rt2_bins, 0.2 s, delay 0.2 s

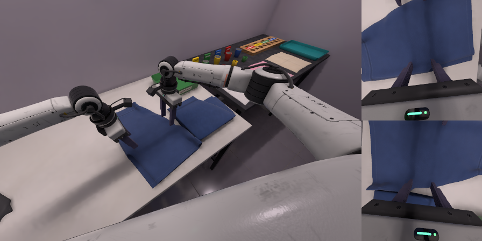R 531 -54 887, -6 12 -99, 91 41 0, 62. L 452 125 887, 6 -13 -99, -92 -40 0, 62. Base. Head -15 52. Camera 142 -20 1360, 59 -16 -79, -26 -97 0

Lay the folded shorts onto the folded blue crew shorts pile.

0 128 141 128 128 129 132 131 125 138 128 128 129 135 132 128 128 123 128 128
